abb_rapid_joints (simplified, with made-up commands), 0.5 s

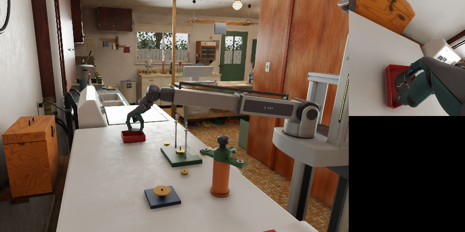R joints 7 95 306 -19 -65 26, 891 -158 1007, -5 -5 -100, 85 -53 -1, 49, tips 15 14 122, 24 77 123, 6 77 123, -8 28 64, -17 30 56. Torso joints 618. Base. Camera 919 1143 1414, -18 -95 -25, -98 18 2
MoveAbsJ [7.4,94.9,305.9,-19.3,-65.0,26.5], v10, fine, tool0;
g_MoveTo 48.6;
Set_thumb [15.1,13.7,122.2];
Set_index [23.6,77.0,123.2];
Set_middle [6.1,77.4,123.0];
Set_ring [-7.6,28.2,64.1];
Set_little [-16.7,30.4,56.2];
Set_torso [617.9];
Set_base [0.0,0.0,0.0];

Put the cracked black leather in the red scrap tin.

MoveAbsJ [8.5,94.0,326.5,-21.0,-64.8,28.8], v200, fine, tool0;
g_MoveTo 33.6;
Set_thumb [16.1,29.6,119.1];
Set_index [22.5,68.0,122.1];
Set_middle [6.3,69.6,121.4];
Set_ring [-7.8,28.3,62.6];
Set_little [-16.2,30.4,56.9];
Set_base [-0.1,0.0,0.0];
